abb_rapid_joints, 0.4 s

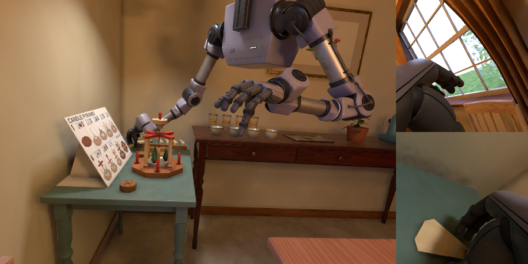R joints 4 25 45 -31 -47 93, 345 -647 20, -10 -20 -97, 27 -95 17, 40, tips 15 19 124, 23 74 125, 5 74 125, -11 40 66, -27 38 59. L joints -36 22 134 -29 -33 60, 388 333 342, 61 -1 -79, -77 -26 -58, 96, tips 15 12 123, 26 -105 124, 5 -106 125, -16 -106 122, -40 -102 103. Torso joints 679. Base. Camera 715 705 406, -52 -83 -20, -85 52 7
T_ROB_R: MoveAbsJ [3.8,25.3,44.8,-30.9,-46.6,92.6], vmax, fine, tool0;
T_ROB_R: g_MoveTo 40.0;
T_ROB_R: Set_thumb [14.6,19.1,124.2];
T_ROB_R: Set_index [22.9,74.2,125.3];
T_ROB_R: Set_middle [5.0,73.9,125.0];
T_ROB_R: Set_ring [-11.3,39.8,65.9];
T_ROB_R: Set_little [-27.0,37.6,59.4];
T_ROB_L: MoveAbsJ [-35.9,22.4,133.9,-29.0,-32.5,59.5], vmax, fine, tool0;
T_ROB_L: g_MoveTo 96.0;
T_ROB_L: Set_thumb [15.0,12.0,123.1];
T_ROB_L: Set_index [25.9,-105.4,124.4];
T_ROB_L: Set_middle [5.0,-106.2,125.3];
T_ROB_L: Set_ring [-16.1,-106.3,121.7];
T_ROB_L: Set_little [-39.7,-102.0,103.2];
Set_torso [679.0];
Set_base [0.0,0.0,0.0];

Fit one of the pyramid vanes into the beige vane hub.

T_ROB_R: MoveAbsJ [3.8,25.3,44.7,-31.0,-46.6,92.8], vmax, fine, tool0;
T_ROB_R: g_MoveTo 25.0;
T_ROB_R: Set_thumb [14.7,26.7,124.2];
T_ROB_R: Set_index [22.6,65.8,125.2];
T_ROB_R: Set_middle [5.0,65.5,125.1];
T_ROB_R: Set_ring [-11.4,39.8,65.7];
T_ROB_R: Set_little [-27.1,37.6,59.5];
